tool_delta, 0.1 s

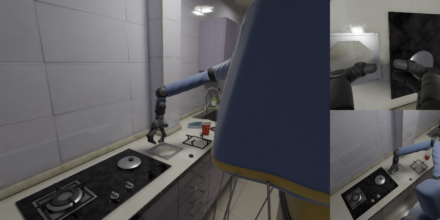R -68 539 1175, -13 98 -18, -69 -22 -69, 37, tips 0 -31 159, 15 29 160, -15 29 160. Base. Camera 637, 0 25 97, 100 1 0

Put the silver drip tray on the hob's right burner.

R499499509505500498501t500500500i500500500m500500500 B500500500
